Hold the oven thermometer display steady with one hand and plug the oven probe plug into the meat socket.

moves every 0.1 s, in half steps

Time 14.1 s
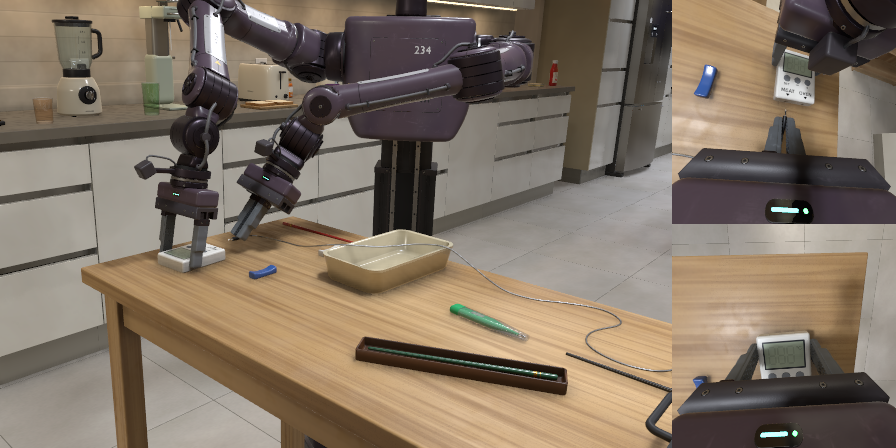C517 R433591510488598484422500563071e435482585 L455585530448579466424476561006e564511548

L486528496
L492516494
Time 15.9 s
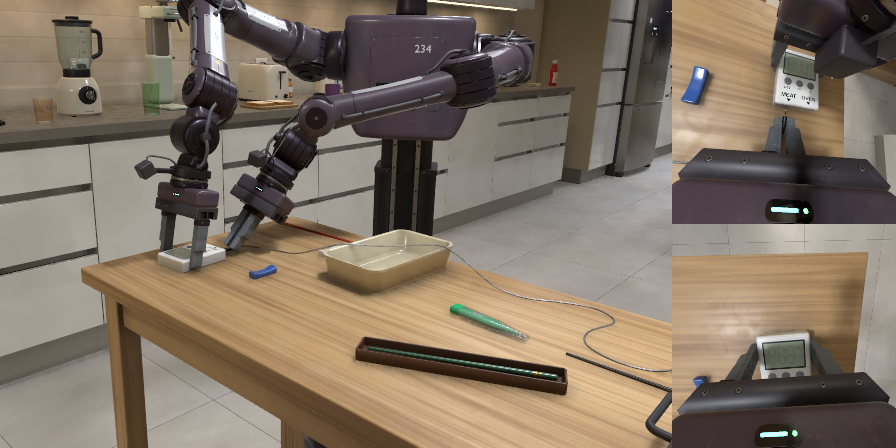C517 R433591510488598484422500563071e435481585 L452590527448579466424476561006e561513550

L499498497
L497498497
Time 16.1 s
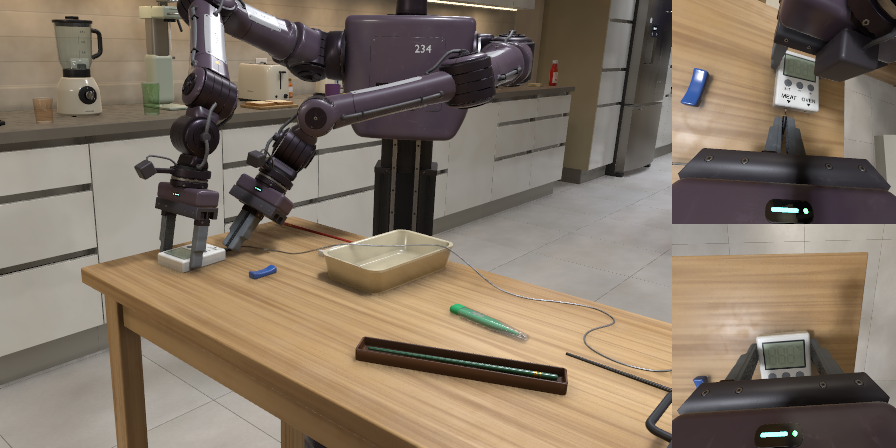C517 R433591510488598484422500563071e435481585 L452590526448579467424476561006e561513550

L497498497
L498498495
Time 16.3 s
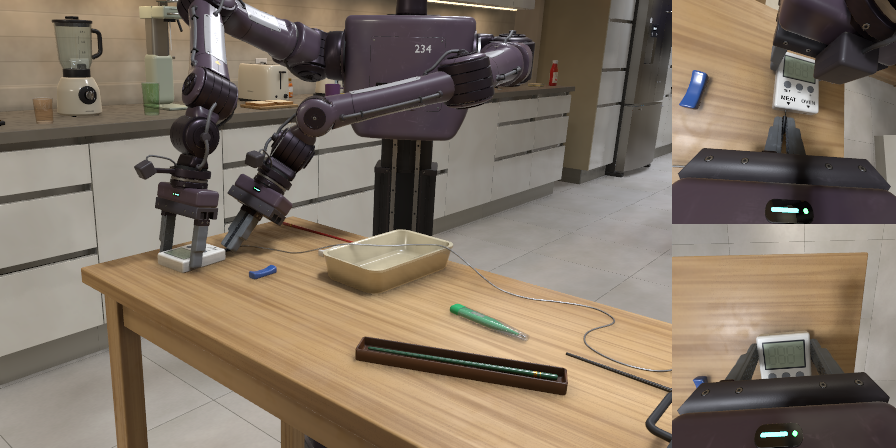C517 R433591510488598484422500563071e435481585 L451590526448579467424476561006e560514550

R504500502 L496498494
L494498493
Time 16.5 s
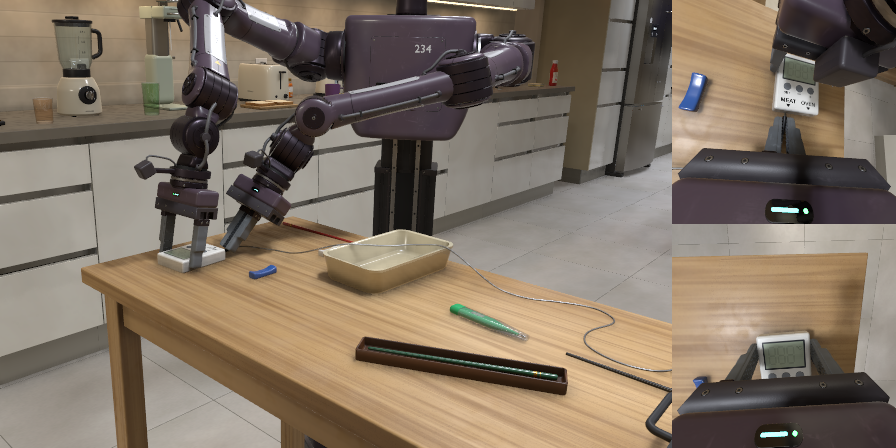C517 R433591510488598484422500563071e435481585 L451590525448579467424476561006e559514551

R507500505 L494498493
L495498491
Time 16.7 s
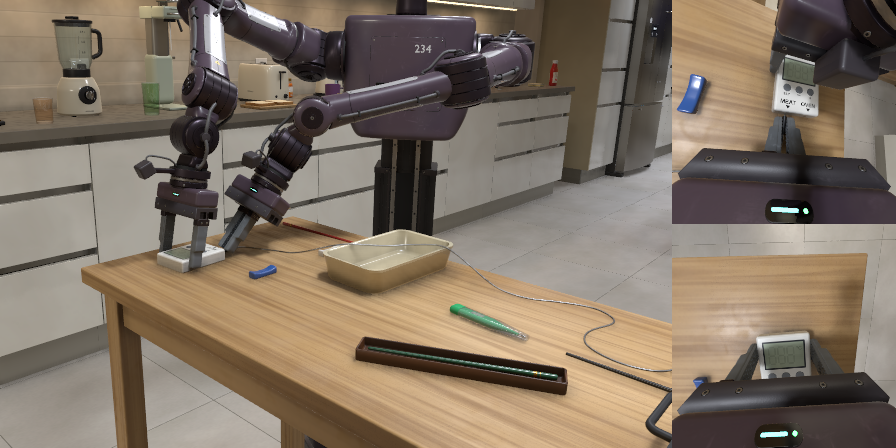C517 R433591510487598484422500563071e435481585 L450590525448579467424476561006e559514551

R509500509 L493498490
L494498489
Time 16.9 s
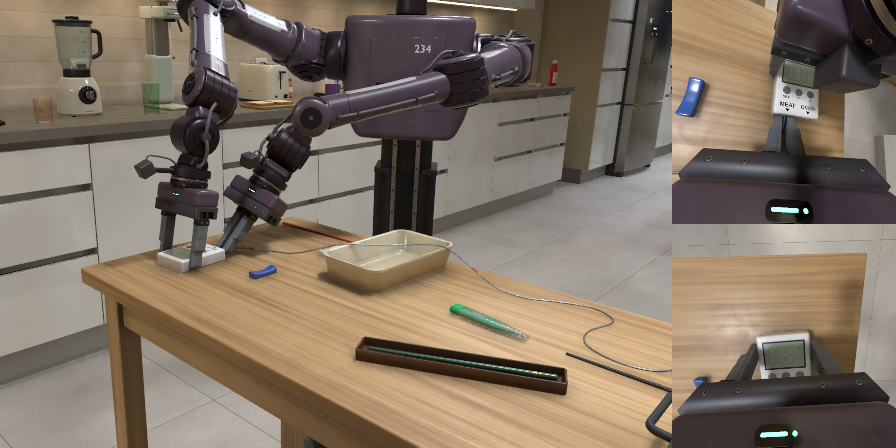C517 R433591510487598484423500563071e435481585 L449590524448579467424476561006e558514552

R509500509 L495496491
hold
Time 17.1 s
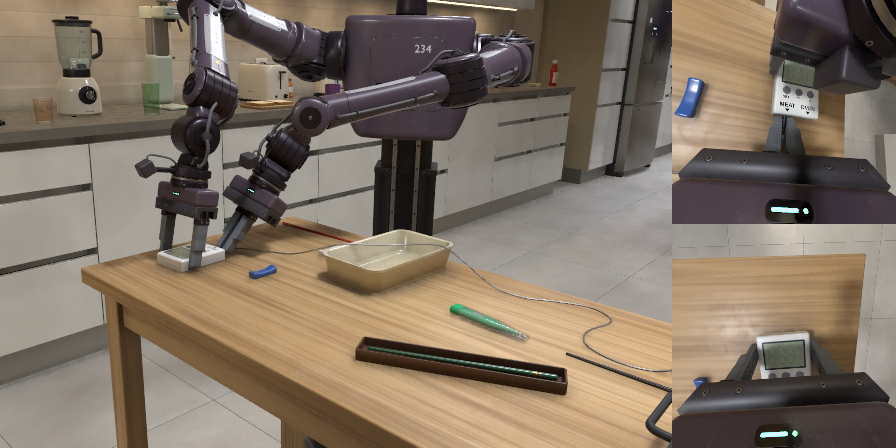C517 R433591510487598484423500563071e435481585 L449590524449580468424476561006e557514552

hold
L498496490498498504500
hold
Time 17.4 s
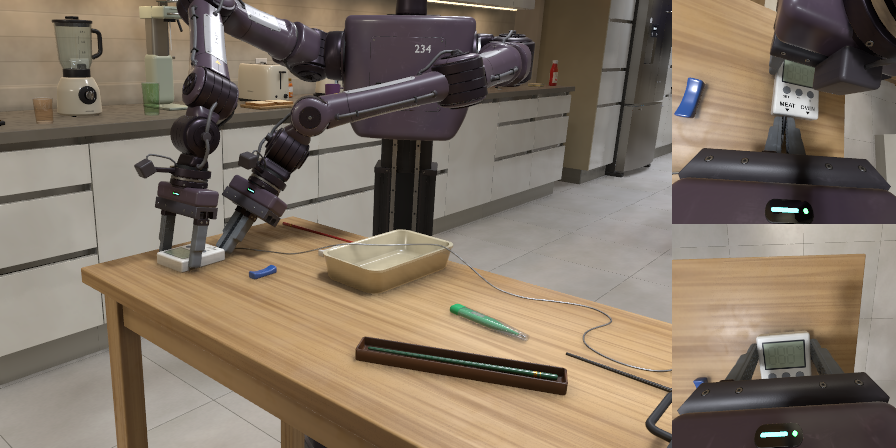C517 R432591510487598484423500564071e435481585 L449590524449580468424476561006e557514552

hold
R510500507 L501496494
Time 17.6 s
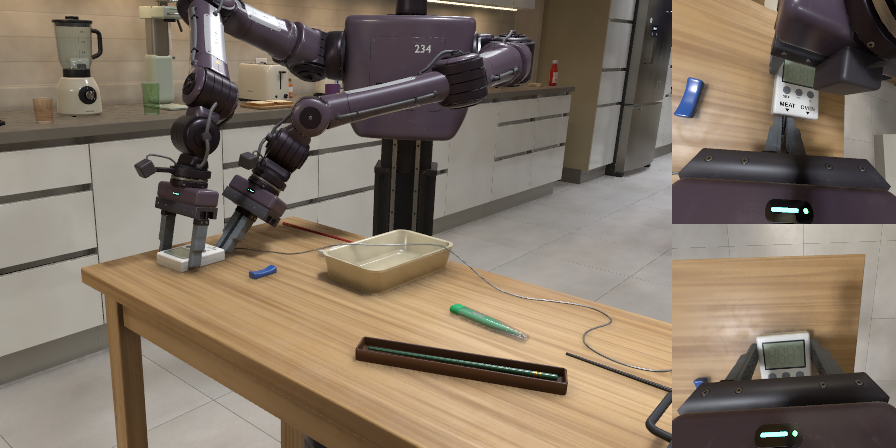C517 R432591510487598484423500564071e435481585 L449590524449580468424476561006e557514552

R508500506 L502496496
R505500502 L504496500
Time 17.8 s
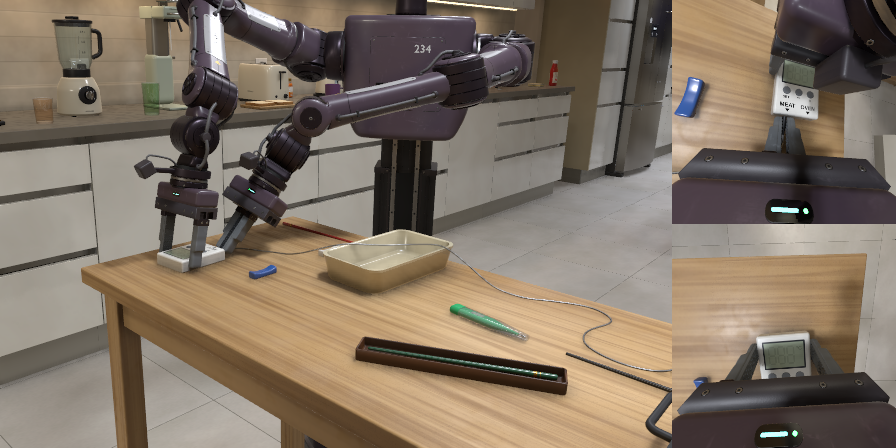C517 R433591510487598484423500563071e435481585 L449590524448579468424476561006e558514552

R504500502 L505496502
hold
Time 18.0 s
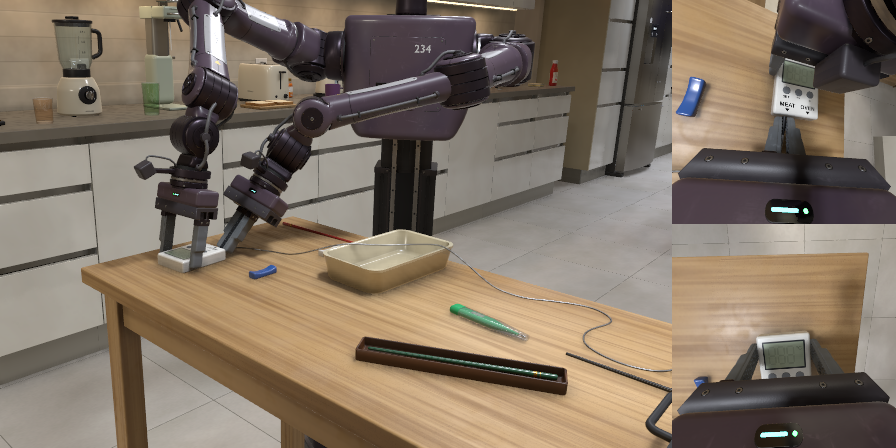C517 R433591510488598485422500563071e435481584 L449590524448579467424475561006e558514551

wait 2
R501500503500500500527 L504498502500500500516
hold
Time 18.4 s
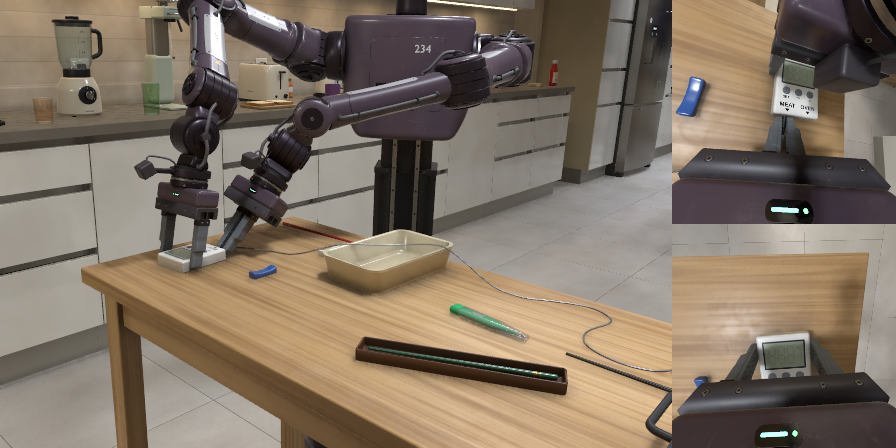C517 R433591510488598484422500563071e435481584 L450590524448579467424475561006e558514551

hold
hold
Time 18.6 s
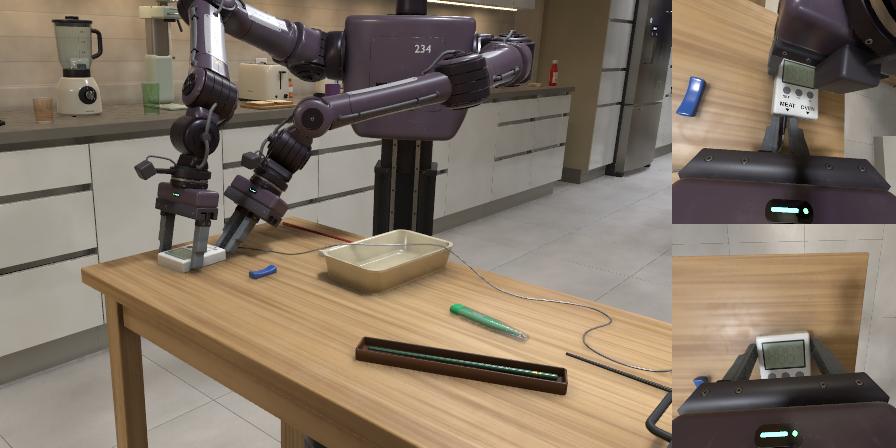C517 R433592510488598485422500563084e435481584 L450590524448579467424475561020e558514551

R500498500
hold
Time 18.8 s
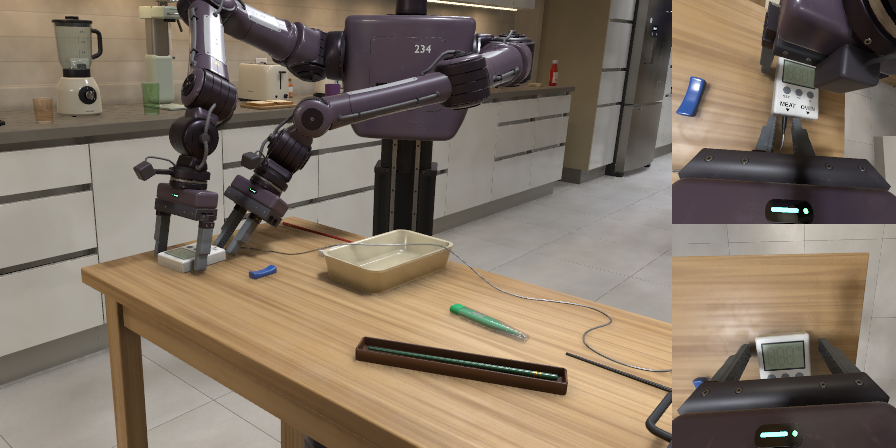C517 R433592510488598485422500563098e435482584 L450590524448579467424475561022e559514551

hold
hold
R504492502 L505494504
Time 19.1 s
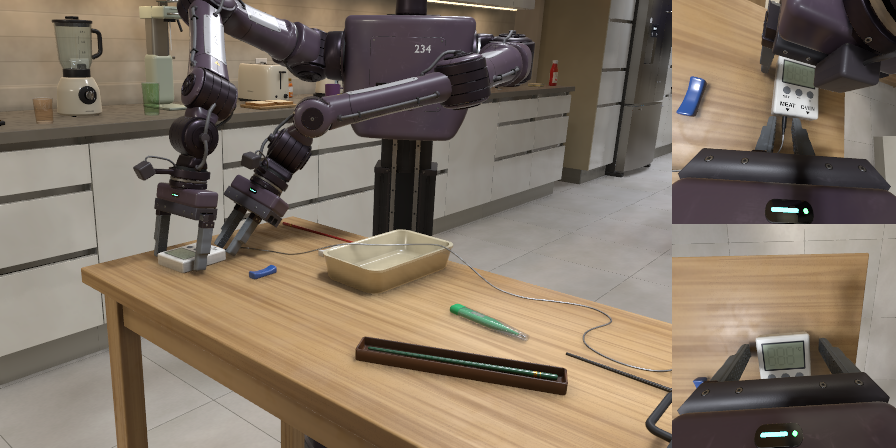C517 R433592510488598485422500563098e435481584 L450590524448579467424475561022e559514551

R504486502 L507486505
R503472503 L513472506
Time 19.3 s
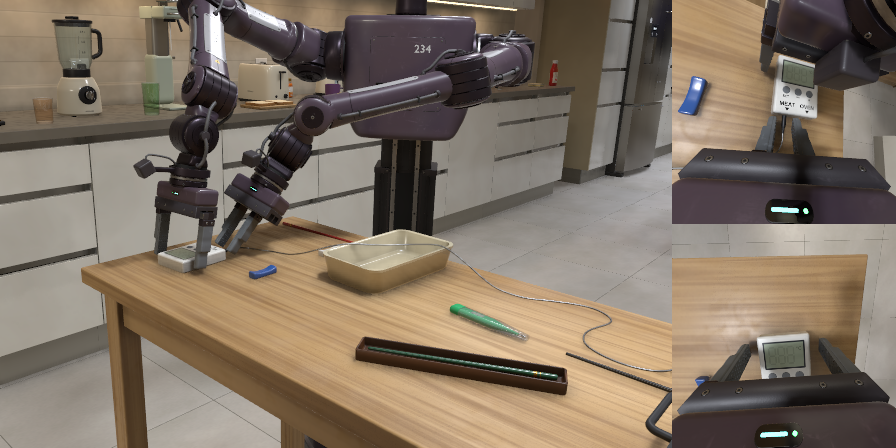C517 R433590510488598485422500563098e435481585 L450589524448579467424476561022e559513551

R503454503 L522458510
R503438503 L530444516
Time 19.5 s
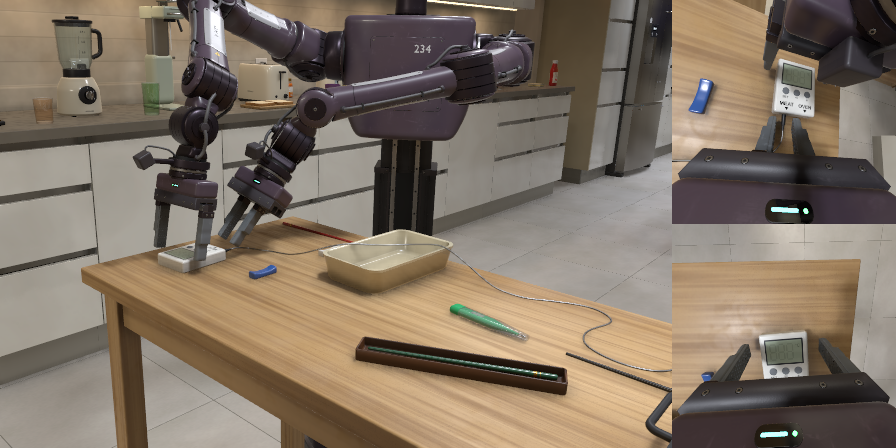C517 R433586510488598485422500563098e435478586 L452585525448579467424475561022e562511549

R503430503e501478513 L535436520
R501428503 L535436520
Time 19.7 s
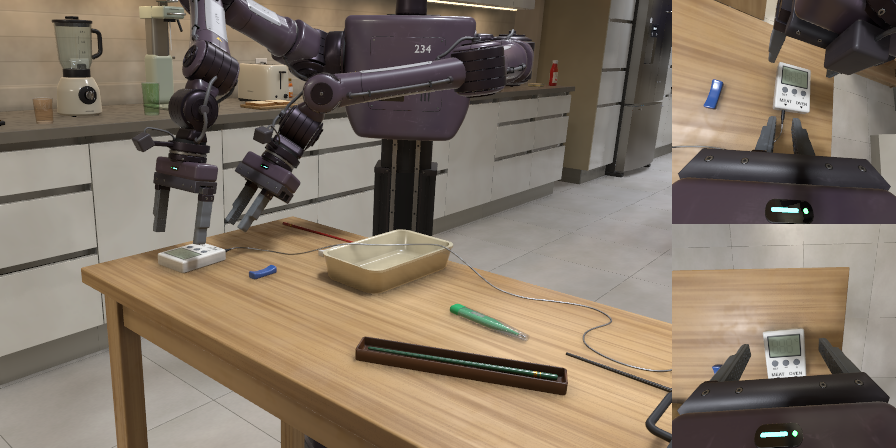C517 R433578510488598484422500563098e435475589 L456578527448578467424475561022e566507547

R501436503 L532444521
R502450501 L525456518
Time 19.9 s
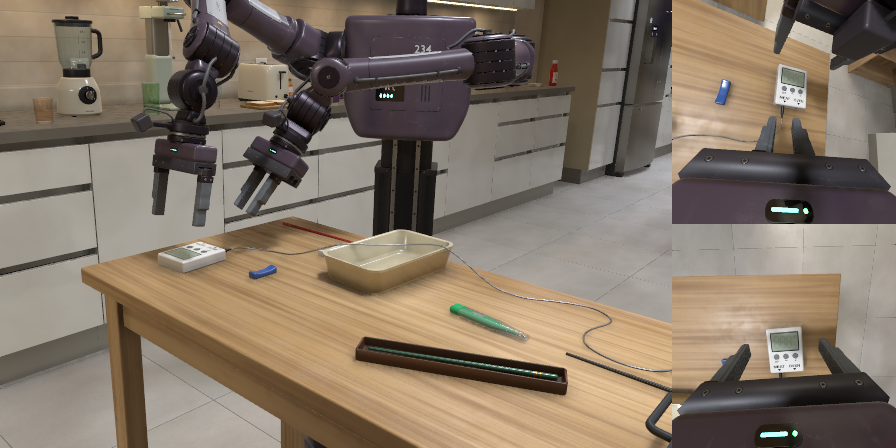C517 R433573510488598484422501563098e435472591 L458573529448578467424475561022e569504546

R502468501 L518472513
R502482501 L513486506
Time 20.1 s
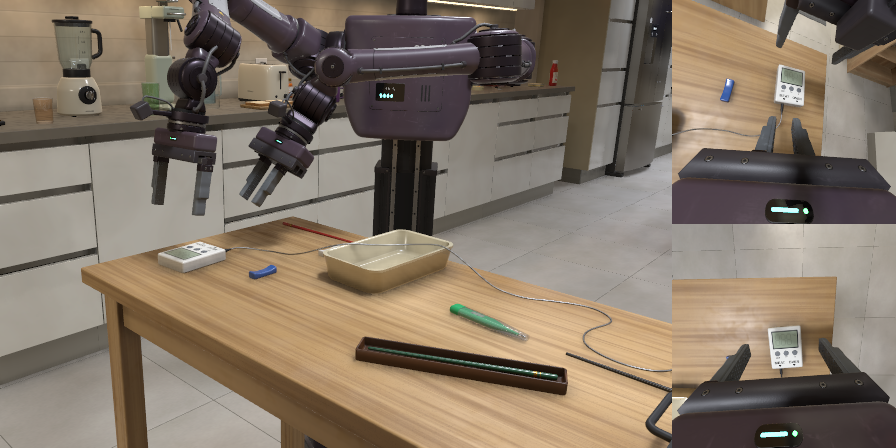C517 R433567510488598484422500563098e435470591 L461568531448579467424475561022e571503545

R501492503 L505494502
hold
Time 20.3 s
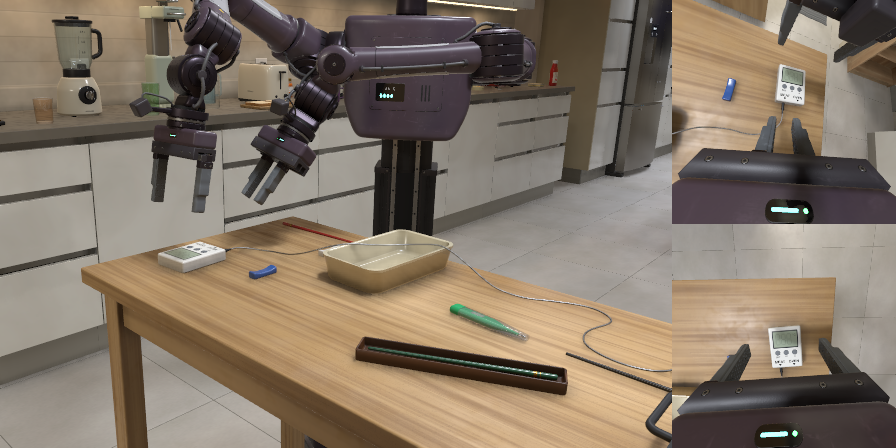C517 R433567510488598485422500563098e436470591 L462568531448579467424475561022e571502545

hold
hold
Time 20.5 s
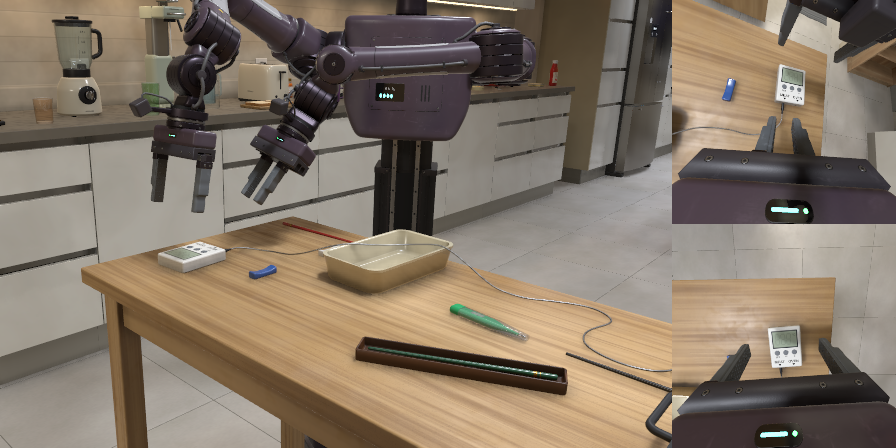C517 R433567510488598485422500563098e436470592 L461568531448579467424475561022e571502545

hold
hold
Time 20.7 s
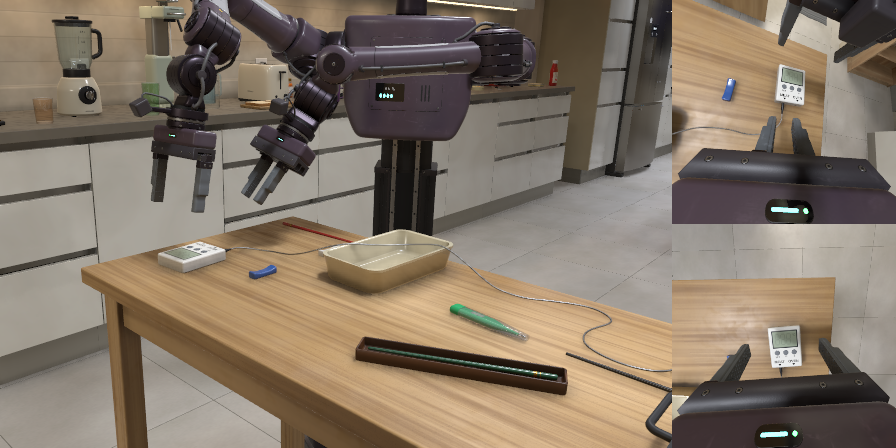C517 R433567510488598485422500563098e436470592 L461568531448579467424475561022e571502545

hold
hold
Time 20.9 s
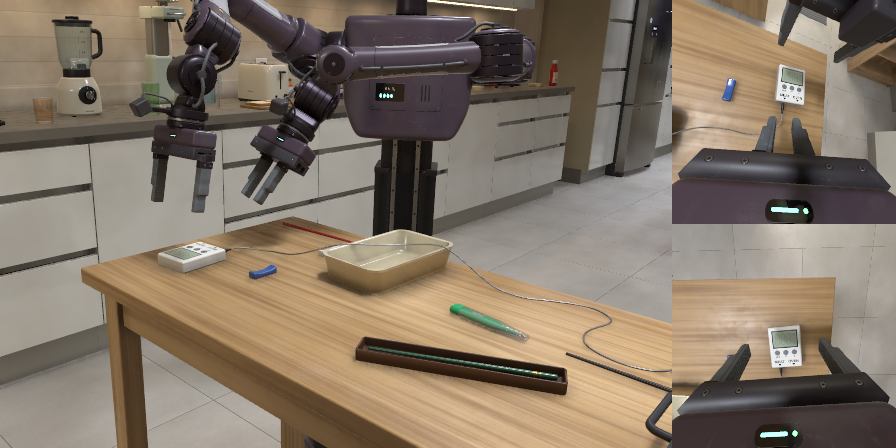C517 R433567510488598485422500563098e436470592 L461568531448579467424475561022e571502545

hold
hold
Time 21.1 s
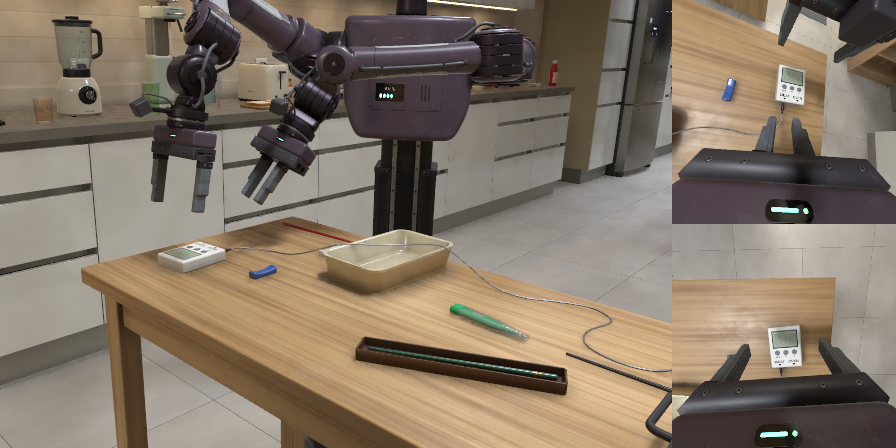C517 R433567510488598485422500563098e436470592 L461568531448579467424475561022e571502545

done
